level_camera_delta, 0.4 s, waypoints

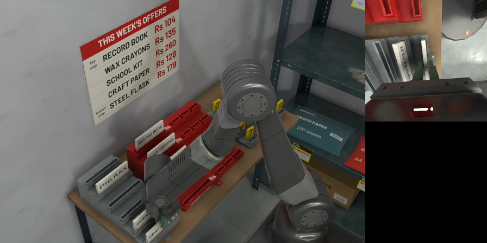R -63 1065 745, 0 100 0, 76 0 -65, 14. Base. Camera 1129, 0 67 75, 100 0 0

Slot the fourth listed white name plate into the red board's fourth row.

R500496500500500500486 B500500500
